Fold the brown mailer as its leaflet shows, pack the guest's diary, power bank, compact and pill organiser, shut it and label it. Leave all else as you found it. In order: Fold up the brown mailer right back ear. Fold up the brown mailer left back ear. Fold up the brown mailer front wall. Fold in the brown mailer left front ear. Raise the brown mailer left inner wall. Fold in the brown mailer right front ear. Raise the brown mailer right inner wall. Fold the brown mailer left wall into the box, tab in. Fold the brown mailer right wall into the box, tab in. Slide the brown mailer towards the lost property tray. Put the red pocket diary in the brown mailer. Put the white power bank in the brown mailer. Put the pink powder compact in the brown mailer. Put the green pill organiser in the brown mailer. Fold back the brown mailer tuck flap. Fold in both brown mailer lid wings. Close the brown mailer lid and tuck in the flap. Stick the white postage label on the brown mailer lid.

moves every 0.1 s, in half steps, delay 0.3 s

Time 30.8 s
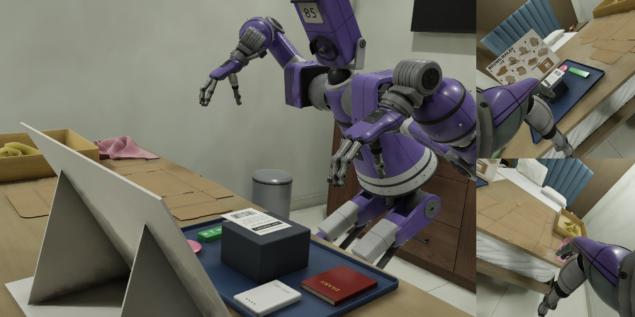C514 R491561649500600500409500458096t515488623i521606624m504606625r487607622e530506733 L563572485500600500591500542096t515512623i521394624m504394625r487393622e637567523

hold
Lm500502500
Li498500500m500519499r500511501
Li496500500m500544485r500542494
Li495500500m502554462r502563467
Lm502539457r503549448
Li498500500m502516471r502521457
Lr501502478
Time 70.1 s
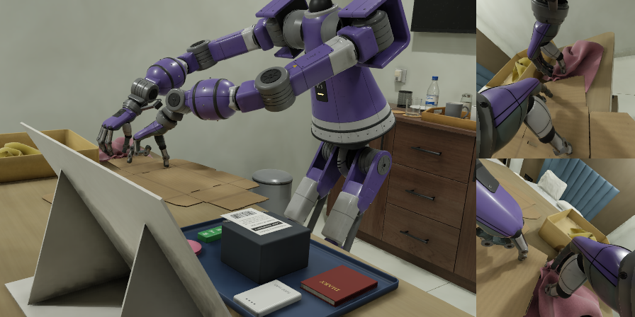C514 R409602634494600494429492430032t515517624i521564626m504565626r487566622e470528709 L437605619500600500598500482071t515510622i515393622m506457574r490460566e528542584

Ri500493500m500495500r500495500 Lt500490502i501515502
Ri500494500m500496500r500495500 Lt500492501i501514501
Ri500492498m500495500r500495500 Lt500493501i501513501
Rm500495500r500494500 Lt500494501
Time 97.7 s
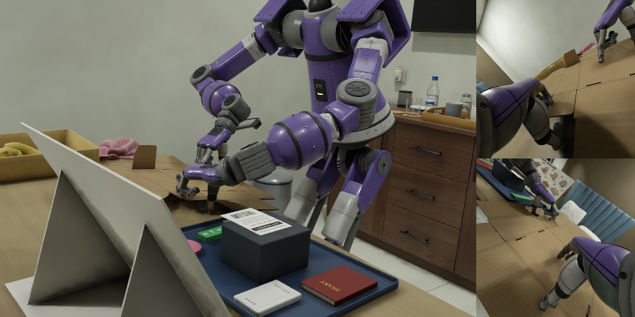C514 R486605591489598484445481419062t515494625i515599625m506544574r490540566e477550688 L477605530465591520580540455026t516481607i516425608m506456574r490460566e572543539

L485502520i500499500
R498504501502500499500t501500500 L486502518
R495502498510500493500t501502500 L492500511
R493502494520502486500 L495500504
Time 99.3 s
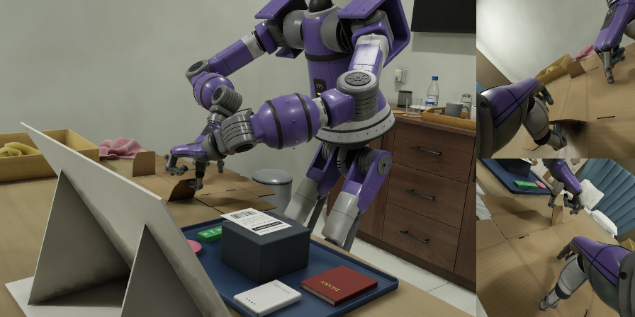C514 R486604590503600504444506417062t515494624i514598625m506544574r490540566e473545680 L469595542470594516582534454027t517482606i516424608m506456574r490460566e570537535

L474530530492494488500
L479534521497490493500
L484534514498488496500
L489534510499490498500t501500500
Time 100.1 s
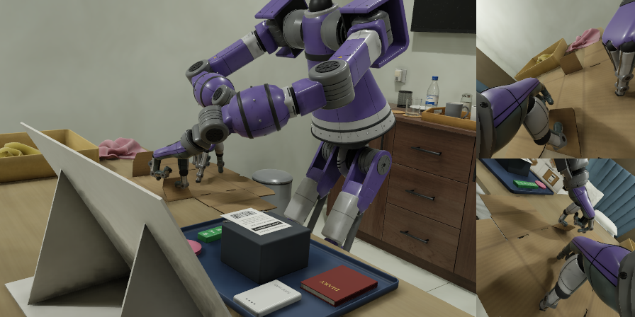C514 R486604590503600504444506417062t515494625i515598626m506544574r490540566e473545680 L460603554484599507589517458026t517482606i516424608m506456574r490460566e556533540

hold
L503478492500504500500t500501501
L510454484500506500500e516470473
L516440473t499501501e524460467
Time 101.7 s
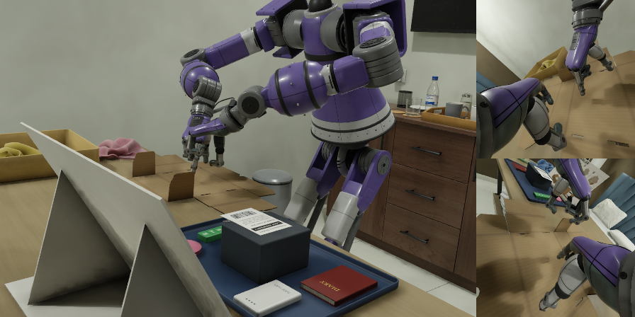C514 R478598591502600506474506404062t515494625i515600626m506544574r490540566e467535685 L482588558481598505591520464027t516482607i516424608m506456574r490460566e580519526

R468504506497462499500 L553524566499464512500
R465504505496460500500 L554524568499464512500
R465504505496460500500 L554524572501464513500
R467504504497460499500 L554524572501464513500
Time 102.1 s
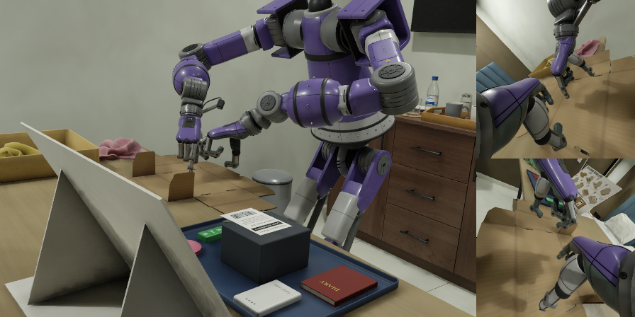C514 R473599592501600505496505400062t515494625i515599626m506544574r490540566e466531686 L491592569475597503595525481027t516482607i516424608m506456574r490460566e592535531

R467504504498460501500 L554524572499464512500e536578572
R469504504496460500500 L553524570499466512500
R475506503496464500500 L546522560500470509500
R479502503498472501500 L535516547501476506500
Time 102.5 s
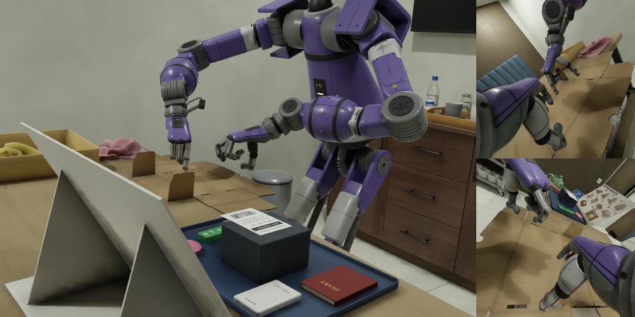C514 R465600593500600503524502403062t515494625i515599626m506544574r490540566e465528685 L502596583468595496594533506027t516482607i516424608m506456574r490460566e603552542

R487502501500484500500 L520510528
R496502500500494500500 L508506512498496501500
R500502500
hold
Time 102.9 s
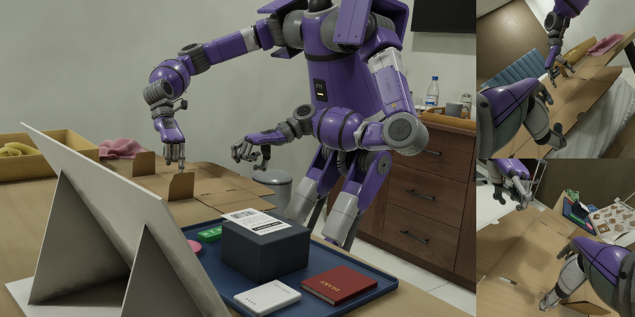C514 R460600594500600500547500412062t515494625i515599626m506544574r490540566e465531681 L511600595463592489588539526027t516482607i516424608m506456574r490460566e609564557

L500500500500500500500
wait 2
R500512504500502500500 L500520500500504500500
R500524509500506500500 L502540499502506499500
R502530508e502506504 L501552497e504498498
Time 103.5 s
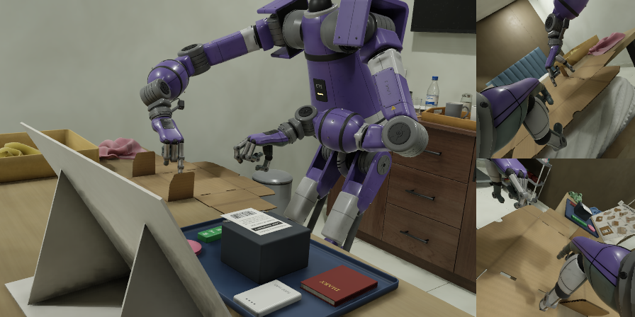C514 R459601594500600500549500413062t515494625i515599626m506544574r490540566e465531680 L512600596462592488588539527027t516482607i516424608m506456574r490460566e610566559

R502524504 L496548495e498502501
R500518500 L489534492
R501520502 L482516489
L469502481
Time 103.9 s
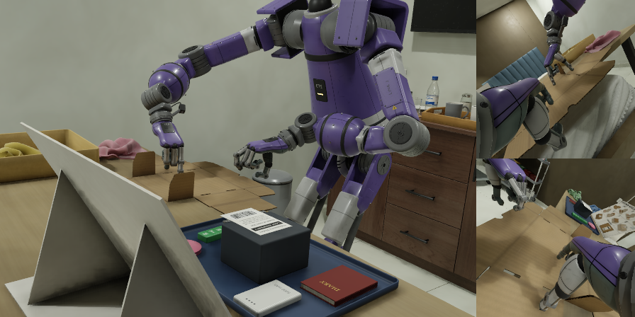C514 R459604595500600500547500412062t515494625i515599626m506544574r490540566e466532681 L512607596463592489589539525027t516482607i516424608m506456574r490460566e611565559

R499520503 L463496478
Rt500502500 L474482481
Ri499501499 L487464491
L490452493e489488481
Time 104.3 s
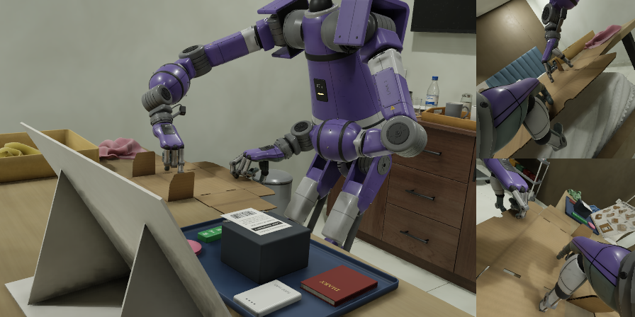C514 R459605595500600499547499412063t515493624i515598626m506544574r490540566e466532681 L509611594462592489588539525027t516482607i516424608m506456574r490460566e608566559

Ri498501500 L484444490t500499499e481488478
Rt499503501i499501500 L475440483e475488479
L466444479t500497498e468488479
L453452471501500497500
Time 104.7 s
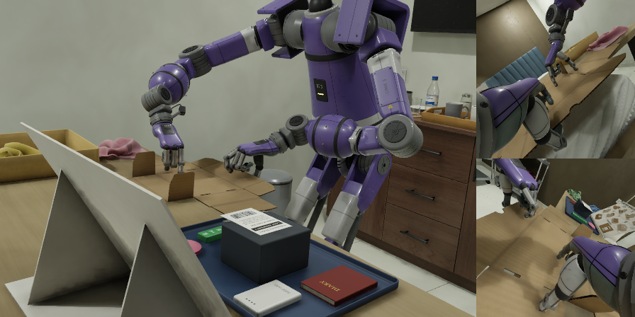C514 R459605595500600499547499412063t515493624i515599625m506544574r490540566e466532680 L505605592463592489589539526028t516483608i516424608m506456574r490460566e605565556

Rt500507501i501500500 L445462466503500492500
R501522506t500513502i501493502m500500497r500500498 L439478464503500488500t500497498
Rt500520502i501486502r500500497 L440492462504500485500
Rt500521502i502484502m500500497r500500497 L446508465504500485500
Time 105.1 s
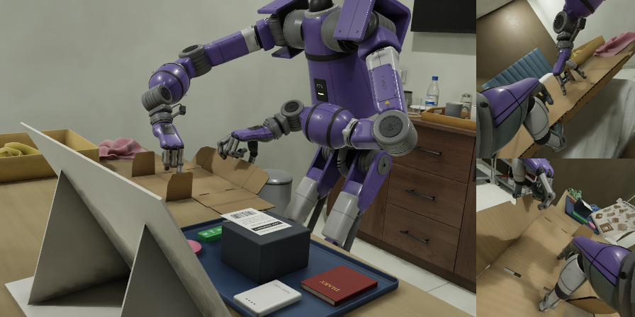C514 R459605594499600500547500412063t516493624i514598626m506544574r490540566e466532680 L500595587463592489589539525028t517483607i516424608m506456574r490460566e599562552

Rt500520502i502486502m500500497r500500497 L451518470505500482500e448486489
Rt500516502m500500497r500500497 L462526476505500482500e456488492
Rt500514502i501494501m500500497r500500497 L468530479504500485500e467492496
Rt500513502m500500497r500500497 L477530484504500489500
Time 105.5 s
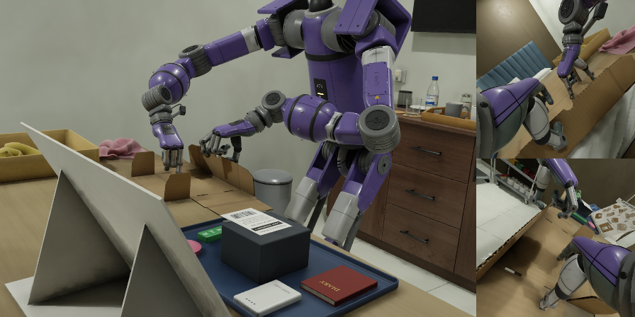C514 R459605594499600500546500411057t516497625i514593627m506544571r490540563e466532680 L489593580472596492592529526026t517481606i516424608m506456574r490460566e589560549

Rm500500497r500501497 L483528488t500501500
Rt500516501i501491501m500500497 L489524492501500497500
Rt500518501i501489501m500500497r500501498 L492526493t500502501
Rt501519501i502488501m500501498r500501498 L492526493
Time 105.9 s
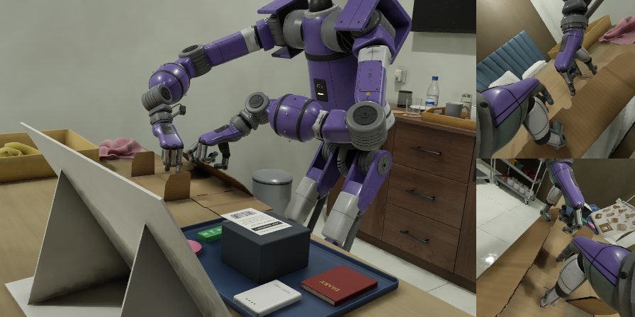C514 R459605594499600500546500411054t515498625i514591627m506544567r490540559e466532680 L483598577482598495595519527024t517479605i516424608m506456574r490460566e581558548

Rm500501498r500501499 Lt500503502
Rt501516501i502493501r500502499
Rt501514501i501495501 Lt499503502
Rt501513501
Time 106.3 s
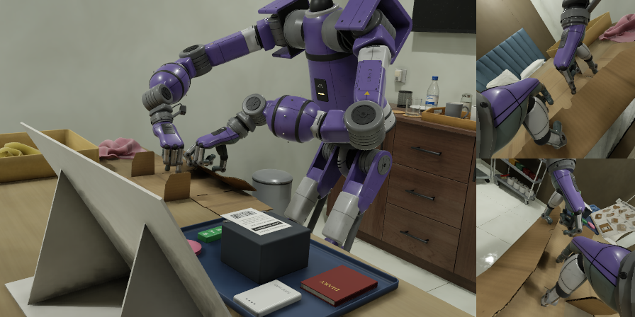C514 R459604594499600499547500411050t514500626i514587628m506544564r490542556e466532680 L482599576483598496595518527025t517480605i516424608m506456574r490460566e580558548

Rt501512501i501496501
Rt501511501 Lt499503502
Rt501510501 Lt499504502
Ri501496501
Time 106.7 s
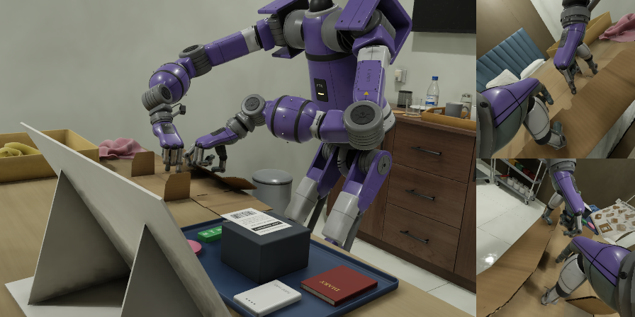C514 R459604595499600499547500411049t515502626i514588628m506545562r490544555e466532680 L482599576483598496595517527025t516480606i516424608m506456574r490460566e580558548

hold
hold
hold
hold
hold
hold
hold
Lt499503502
hold
hold
hold
hold
hold
hold
hold
hold
hold
hold
hold
hold
hold
Lt499502502
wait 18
L509506500
L518492505497500504500
L526480512498500510500
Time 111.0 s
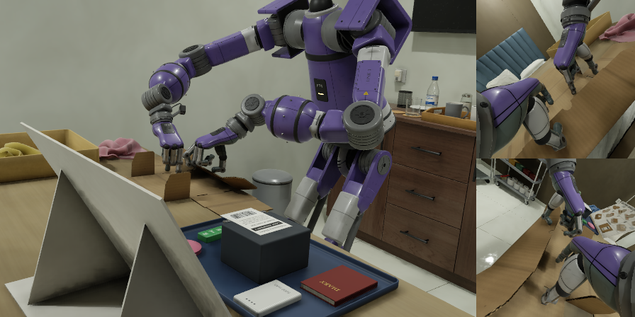C514 R459604595499600499547500412049t515502626i514589628m506545562r490544555e466532680 L482599576483598496595517527027t516482606i516424608m506456574r490460566e580558548

Rt500511500i501495500 L533474520497500512500t499500501
L543476522497500512500
L551484518496500511500t500499500e547500496
Rt500506501i501497501 L558490510497500508500t500498499
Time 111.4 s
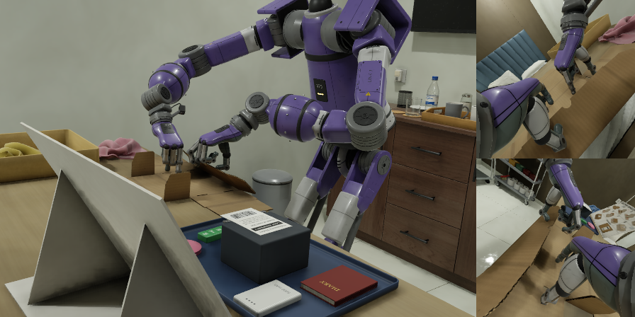C514 R459604595500600499547499412050t516502626i515588628m506545562r490544555e466532681 L485597578481598495594520527028t516484608i516424608m506456574r490460566e583558548

Rt500503501i501500500 L562490504500500504500t501498498
Rt499500500i500503499m500500501 L564478490
Rt500501500i500503499m500500502r500499501 L565470478501502497500t500502500i499497500
Rt500507501i500498500 L556476474501512493500t499509508i498492508
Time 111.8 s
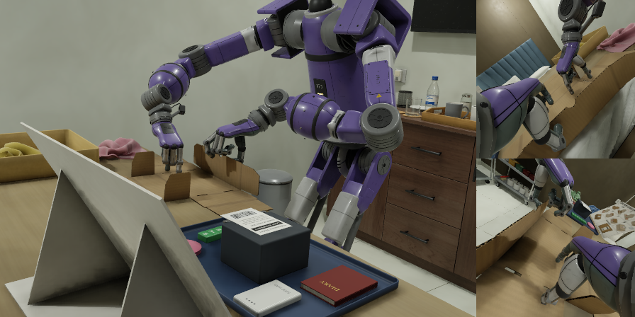C514 R459604595500600499547499412050t516502626i515589628m506545562r490544555e466532681 L495592581473596492592528526028t515483608i516424608m506456574r490460566e593558547

Rt500510501i501496500 L550488474499522489500t499512514i499487516
Rt500509501m500500499 L550494470499530487500t500510514
Rt500511501i501495500 L554494470500536487500
Rt500512501 L558494468500538487500
